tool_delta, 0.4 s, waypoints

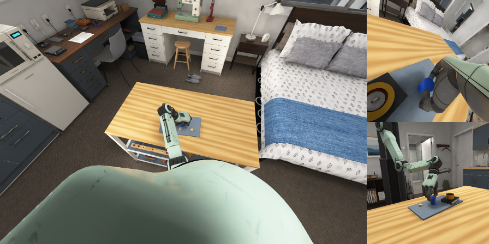R 4 844 520, 0 100 -1, 95 0 30, 19, tips 23 29 129, 23 81 130, 8 52 84, -14 49 74. Camera 884, 1 84 53, 100 -1 0

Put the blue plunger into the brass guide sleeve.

R499500460500500500485t501506498i501492498m500500495r500501497
